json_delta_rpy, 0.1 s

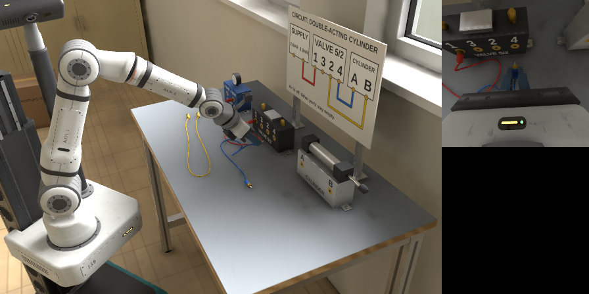R 454 469 52, 36 53 -77, 82 -57 0, 11. Base. Camera 1007 -526 765, -48 69 -54, 84 54 -6

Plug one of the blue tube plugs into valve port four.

{"arm": {"position": {"x": -0.4, "y": 0.5, "z": -0.5}, "grip": 0.00}}
